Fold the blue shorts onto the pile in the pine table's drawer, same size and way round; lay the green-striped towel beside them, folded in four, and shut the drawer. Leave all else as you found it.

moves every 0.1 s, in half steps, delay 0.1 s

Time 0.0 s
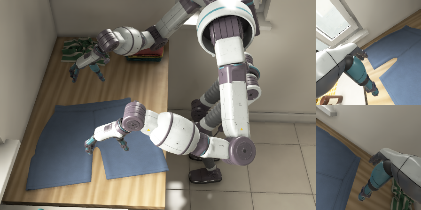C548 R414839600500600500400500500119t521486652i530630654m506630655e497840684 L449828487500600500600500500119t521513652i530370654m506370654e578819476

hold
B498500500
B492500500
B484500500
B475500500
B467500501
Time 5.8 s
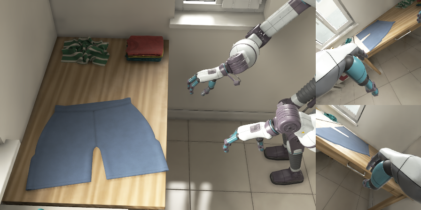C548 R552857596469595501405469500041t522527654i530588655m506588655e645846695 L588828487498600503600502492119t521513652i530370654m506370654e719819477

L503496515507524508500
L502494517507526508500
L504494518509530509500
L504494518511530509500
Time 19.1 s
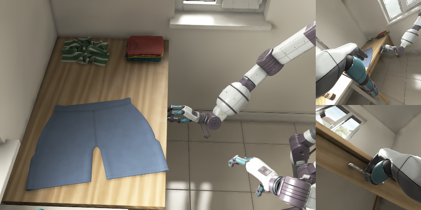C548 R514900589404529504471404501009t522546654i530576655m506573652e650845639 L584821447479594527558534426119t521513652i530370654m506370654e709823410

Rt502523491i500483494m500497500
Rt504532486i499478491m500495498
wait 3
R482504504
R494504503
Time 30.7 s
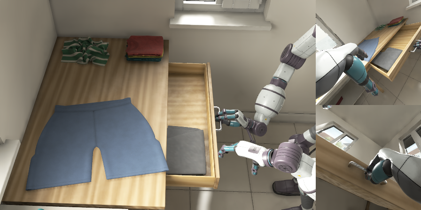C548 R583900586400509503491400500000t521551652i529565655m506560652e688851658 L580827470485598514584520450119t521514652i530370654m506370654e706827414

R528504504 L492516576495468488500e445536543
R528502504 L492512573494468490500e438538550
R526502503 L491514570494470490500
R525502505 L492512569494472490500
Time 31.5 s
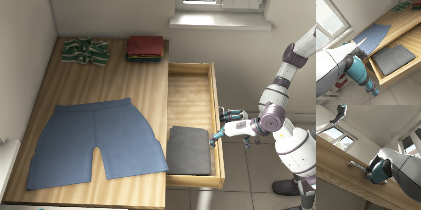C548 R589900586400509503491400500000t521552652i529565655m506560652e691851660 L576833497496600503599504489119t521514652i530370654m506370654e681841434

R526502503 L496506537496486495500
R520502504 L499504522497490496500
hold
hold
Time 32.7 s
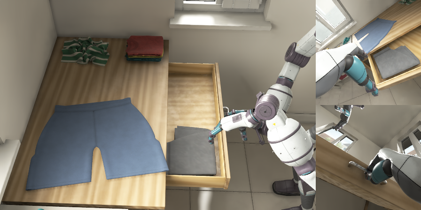C548 R595900586400509503491400500000t521551652i529565655m507560652e695851661 L575834505500600500600500501119t521514652i530370654m506370654e674844442

R532504504
hold
hold
hold
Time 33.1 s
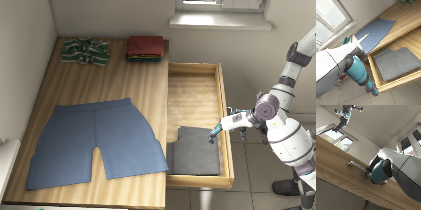C548 R599900586400509503491400501000t521552652i529565655m505559652e697851662 L575834505500600500600500500119t521514652i530370654m506370654e674844442

R518502505
R529502505
R537504504
R538504505
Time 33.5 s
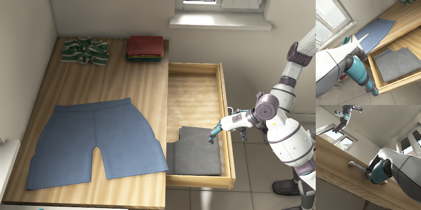C548 R601900586400509503491400500000t521552652i529565655m505559652e698851662 L575834505500600500600500500119t521514652i530370654m506370654e674844442

R537502504
R535504503
R527504506t502525489i500474488
Rt504528487i500476489
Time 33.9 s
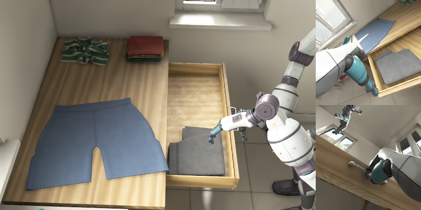C548 R605900586400509503491400500000t521552652i529565655m505560652e700850663 L575834505500600500600500501119t521514652i530370654m506370654e674844442

hold
hold
Rt502515494i500487495m501497498
Rt499500500i500499500m500499500
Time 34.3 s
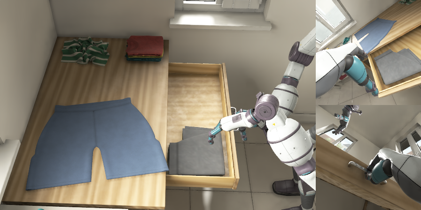C548 R605900586400509503491400500000t522552652i529565655m505560652e700850663 L575834505500600500600500500119t521514652i530370654m506370654e674844442

R523502504t500499500i499500500m500501500
Ri499499499
Rt500500499
Ri500497499m500496497
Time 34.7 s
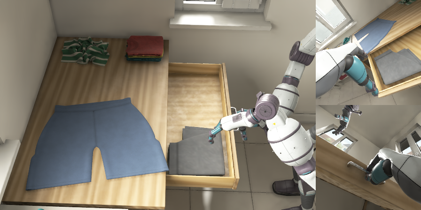C548 R606900586400509503491400500000t522548653i529570656m505566656e701850664 L575834505500600500600500500119t521514652i530370654m506370654e674844442

Rt500497499i500501498m500501497
Rt500491500i500511499m500510499
Rt500485501i500513498m501512498
Rt500486501i500513498m502513498
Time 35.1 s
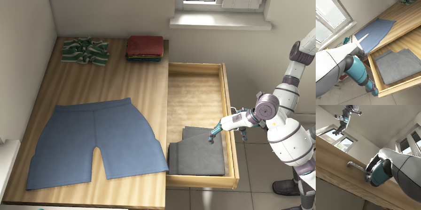C548 R607901586400509503491400500013t521542652i529577655m504574655e701850664 L575834505500600500600500500119t521514652i530370654m506370654e674844442

Rt500488500i500508499m502513498
Rt500494501i500503501m501507501
Rt500498500m500501501
Rt500501500m500498501
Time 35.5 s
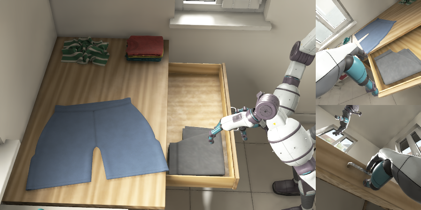C548 R608901586400509503491400500038t521528653i529587654m506587654e702850664 L575834505500600500600500500119t521514652i530370654m506370654e674844442

hold
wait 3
R507500499
R521500500
R538502498
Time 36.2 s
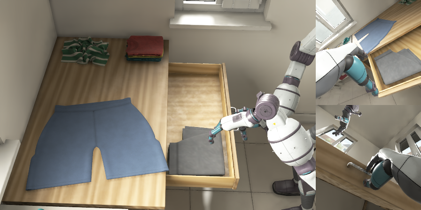C548 R608901586400509503491400500036t521530653i529586655m506585654e702850664 L575834505500600500600500500119t521514652i530370654m506370654e674844442

R553502499
R551480498499498497500t500496501i501504500m500505501
R531440501501498494500e515468552
R510410503503496486500t500496500i500504500m500504500
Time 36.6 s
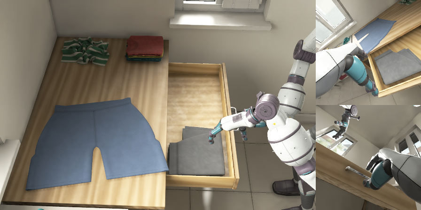C548 R618898586401510503490401500040t521528653i530588655m506588655e706849666 L575834505500600500600500500119t521514652i530370654m506370654e674844442

R495398504505494475500
R489400503507492467500
R477400504507490467500
R467408502507490467500 L498500499t500497501i500503501m500503500
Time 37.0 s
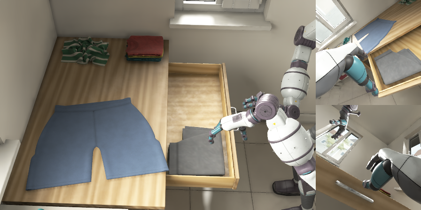C548 R617879586404529500472404496045t521525653i530591655m506590654e708838682 L575834505500600500600500500119t521514652i530370654m506370654e674844442

R454414504506490469500e475436566 L496504500t500494501i500507501m500507500
R447422505506490469500e465440556 L490506501500498500500t500491501i500509501m500510500
R437430506507490470500e460446548 L487508502t500490500i500510500m500511500
R434440504507490470500e456454538 L487508502500498500500t500490500i500509500m500510500
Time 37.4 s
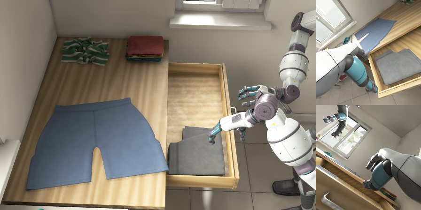C548 R608863587413549496451413489045t521525653i530591655m506590654e704825696 L574835505500600500600500501106t522505653i530380655m506379654e674844443

R429448504505490471500e450458532 L488510500500498500500t500489500i500510500m500510500
R425456504505492471500e444460524 L487510499500496500500t500489500i500510500m500510500
R422464505505492471500e439464519 L484512500500496500500t500489500i500510500m500511500
R422470505507492472500e435464514 L483512502500496500500t500489500i500510500m500511500
